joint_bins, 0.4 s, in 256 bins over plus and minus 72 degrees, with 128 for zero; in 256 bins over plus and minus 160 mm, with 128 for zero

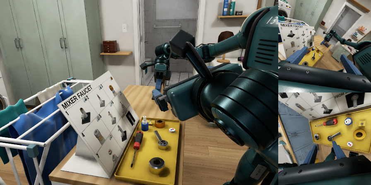R joints 55 44 -58 105 -92 71 45, 453 -91 198, 4 59 -81, 11 -81 -58, 50. L joints -2 39 39 122 -59 89 -22, 339 283 382, 34 -92 -19, -86 -39 33, 110. Torso joints 488. Base. Camera 332 667 508, 24 -90 -36, -97 -24 -3

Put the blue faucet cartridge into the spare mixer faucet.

134 116 115 122 108 140 161 115 128 128 128 128 128 128 128 255 128 128 128 128
